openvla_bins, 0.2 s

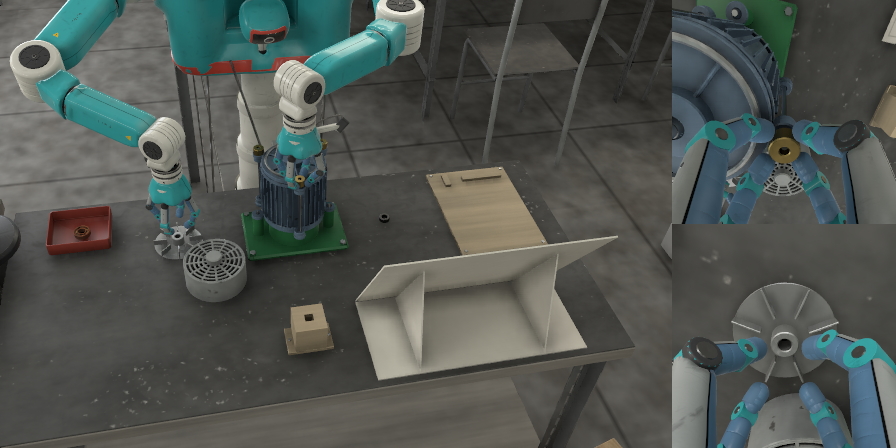R -342 -5 1523, -4 73 69, 98 15 -10, 38, tips 0 -25 123, 26 0 123, 0 26 123, -25 0 123. L -71 -88 1401, -4 73 68, 93 27 -24, 23, tips 0 18 123, 18 0 123, 0 -19 123, -18 0 123. Base. Camera 1118, 4 -73 -69

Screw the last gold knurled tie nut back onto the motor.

128 128 128 128 128 128 76 128 128 128 128 128 128 128 128 128 128 128 128 128 128 128 128 128 128 32 128 125 128 126 128 128 128 130 128 131 128 128 128 128 128
